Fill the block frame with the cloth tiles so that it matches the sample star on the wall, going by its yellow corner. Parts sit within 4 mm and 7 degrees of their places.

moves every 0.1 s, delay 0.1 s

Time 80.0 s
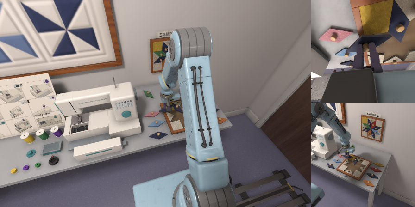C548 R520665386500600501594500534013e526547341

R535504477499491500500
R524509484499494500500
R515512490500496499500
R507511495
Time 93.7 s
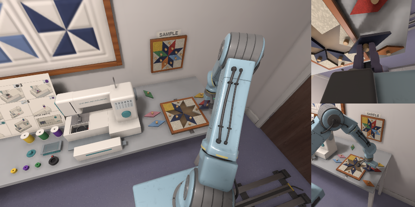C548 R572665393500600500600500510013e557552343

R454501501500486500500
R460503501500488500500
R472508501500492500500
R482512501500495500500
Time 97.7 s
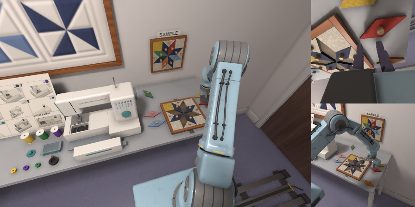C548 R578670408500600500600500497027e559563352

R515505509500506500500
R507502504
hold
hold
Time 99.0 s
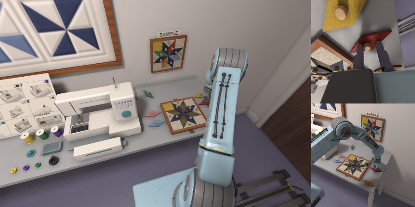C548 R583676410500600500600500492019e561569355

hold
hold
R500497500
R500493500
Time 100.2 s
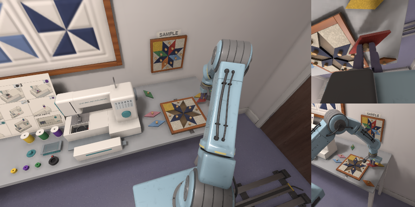C548 R572665407500600500597500524013e557559349

R467500489500472500500
R466500489500472500500
R466500489500471501500
R468500490500472501500
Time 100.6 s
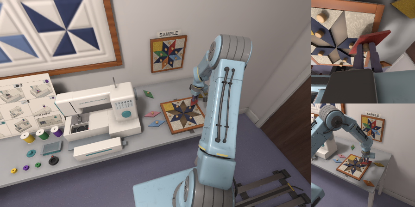C548 R559665403500600500582500558013e554556347

R471502491500475500500
R474504492500478500500
R482508494500484500500
R488512496500490500500
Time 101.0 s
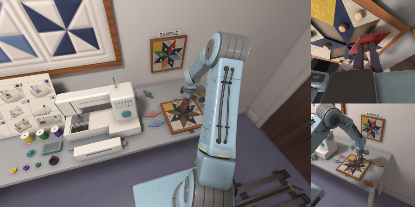C548 R546667399500600500554500584013e550554347

R494511498500495500500
R499508499
hold
R500501500
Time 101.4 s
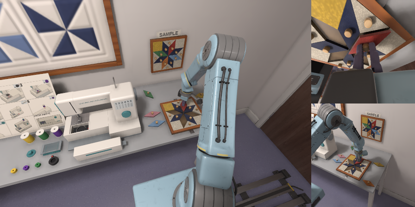C548 R545671398500600500550500587013e550556348

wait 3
R500501500
R500503501499499500500
R500505501
R500505500
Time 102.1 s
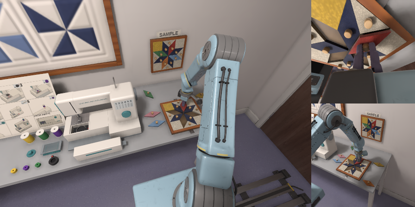C548 R545672399500600499549501587013e550557349

R500505500
R500505500
R500504500
R500503500
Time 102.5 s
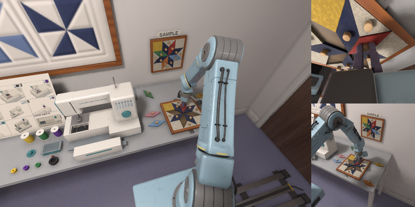C548 R545674398500600499549501587013e550558350

hold
hold
hold
R500500500500500500510
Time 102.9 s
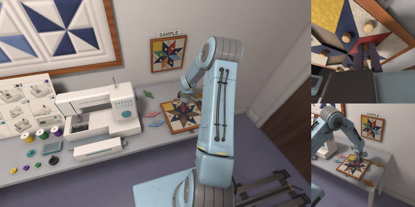C548 R545674399500600499549501587013e550558350

R500500500500500500509
hold
hold
R500498500
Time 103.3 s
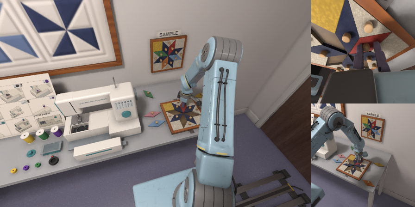C548 R545674399500600499549501587022e550558350

R499494499
R499489498
R500485498
R498486501500502500505
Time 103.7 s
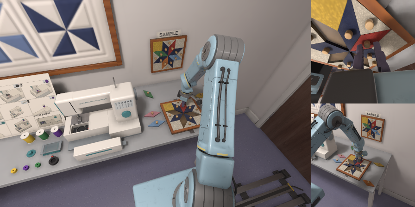C548 R545670398500600499549501587022e550555348

R493491504500505500500
R483497509500509500500
R474499514500516500500
R465500519500522500500
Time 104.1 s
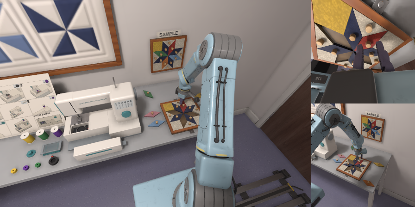C548 R538668402500600499561501579027e544555349

R458501523500526500500
R455500525500528500500
R455500525500529500500
R456500525500529500500
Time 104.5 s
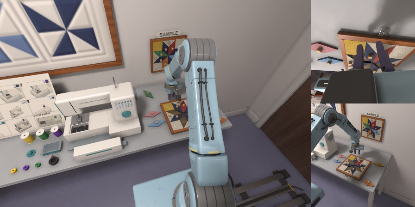C548 R520668412499600500588501548027e529561353

R454501526500529500500
R455502526500529499500
R457502525500529500500
R459504524500526500500
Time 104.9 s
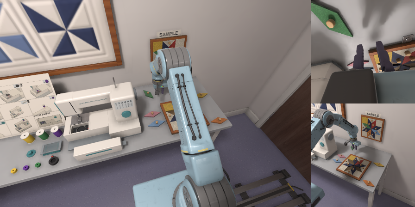C548 R500668424500600500600500505027e513572357

R463507522500524500500
R471508517500519500500
R482505511501512500500
R490503506501507500500
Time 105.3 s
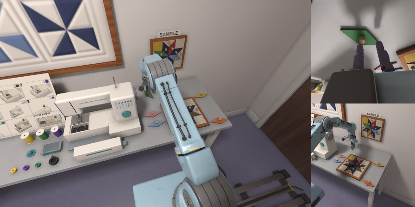C548 R488671431500600500597500477027e503584360

hold
hold
hold
hold
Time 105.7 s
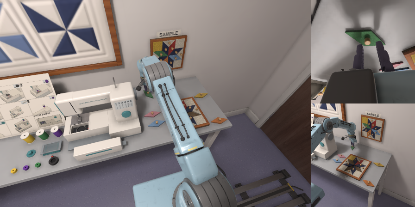C548 R486671432500600500597500475027e503585360

R500502500
R500505500
R500509500
R500511500
R501509500
